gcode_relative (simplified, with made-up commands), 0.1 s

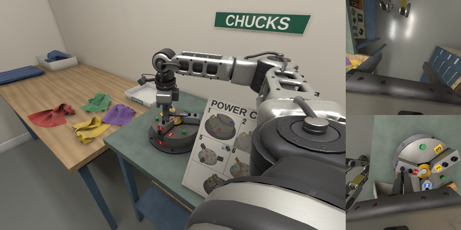R 406 -438 1006, 0 0 -100, 54 -84 0, 5. L 357 188 1307, 0 0 -100, 0 100 0, 110. Base. Head -53 36. Camera 93 -70 1358, 49 -65 -58, -79 -61 0

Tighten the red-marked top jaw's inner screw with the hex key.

T1 G91 G1 X0.5 Y-0.3 Z-1.4 A0.0 B0.0 C0.3 S0.0
